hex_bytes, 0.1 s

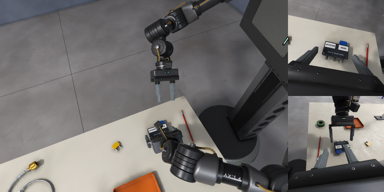R 53 643 421, 4 60 -80, -92 -28 -26, 50. L 23 737 304, -20 74 64, 95 0 31, 110. Camera 787, -5 83 56, 100 6 0

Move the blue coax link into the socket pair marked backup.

8008008008008008008CA7FE7FE881800800800005
